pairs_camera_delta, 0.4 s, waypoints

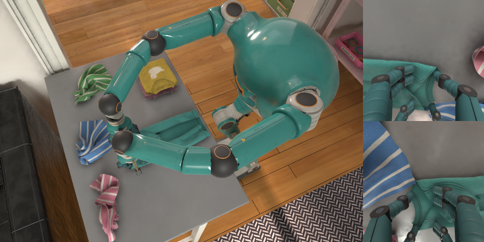R -217 75 1123, 7 54 84, 91 -37 17, 36, tips 0 -27 146, 12 26 147, -12 26 147. L -175 155 1078, 0 39 92, -91 38 -16, 36, tips 0 27 145, 12 -26 146, -12 -26 146. Base. Camera 1740, 2 -50 -87

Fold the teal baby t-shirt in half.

R: position x=+0 y=+4 z=+6 rotation rx=+0.0 ry=-0.1 rz=+0.0 grip=+1 thumb thumb_x=+0 thumb_y=+0 thumb_z=+0 index index_x=+0 index_y=+0 index_z=+0 middle middle_x=+0 middle_y=+0 middle_z=+0 | L: position x=+0 y=+2 z=+5 rotation rx=+0.0 ry=-0.1 rz=+0.1 grip=+1 thumb thumb_x=+0 thumb_y=+0 thumb_z=-1 index index_x=+0 index_y=+0 index_z=+0 middle middle_x=+0 middle_y=+0 middle_z=+0 | base forward=+0 left=+0 turn_left=+0.0
